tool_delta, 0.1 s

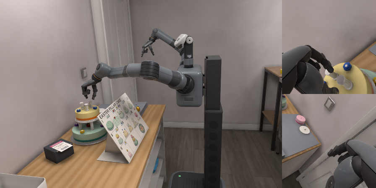R 43 237 2082, 1 100 0, -98 1 -18, 71, tips 17 -13 122, 29 104 124, 6 43 75, -13 40 66. L -369 397 1339, -11 99 -3, 97 10 -24, 19, tips 17 -22 123, 26 -71 125, 6 -43 71, -13 -41 62. Base. Camera 671, -2 29 96, 100 8 0

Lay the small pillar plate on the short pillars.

R501500499500500500499t500501500i501501500m500500500r500500500 L464524475499497500501t500501501i500500500m500500504r500501505 B500500500
